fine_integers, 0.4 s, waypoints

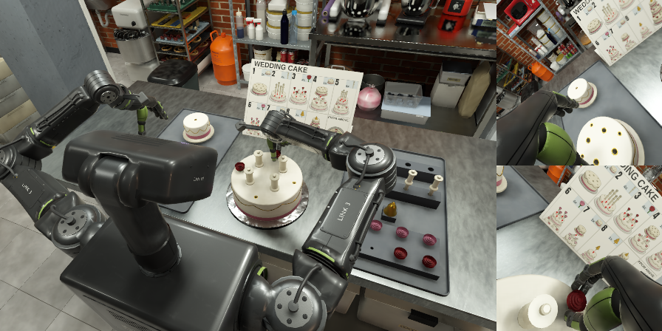R 585 -2 115, -1 0 -100, 98 17 -1, 29, tips 17 24 125, 24 68 125, 6 69 125, -10 43 56, -22 42 51. L 442 348 251, -1 0 -100, -100 1 1, 96, tips 15 12 123, 21 -106 124, 4 -106 125, -13 -107 122, -28 -104 102. Base. Camera -144 -253 826, 64 31 -70, 38 -92 -7
58478,-204,11530,-20153,-24014,185,2913,1667,2420,12454,2408,6771,12536,649,6894,12504,-984,4312,5622,-2164,4150,5127,44247,34782,25129,22110,-22240,-104,9600,1508,1199,12309,2108,-10565,12424,399,-10618,12530,-1253,-10690,12154,-2812,-10437,10222,0,0,0

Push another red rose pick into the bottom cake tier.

58453,-172,11539,-20149,-24021,169,4203,1587,1741,12462,2411,7551,12580,635,7454,12508,-980,4178,6070,-2082,3958,5785,44262,34770,25122,22211,-22182,-47,9600,1508,1199,12309,2108,-10564,12424,399,-10618,12530,-1253,-10691,12154,-2812,-10437,10222,2,-4,0
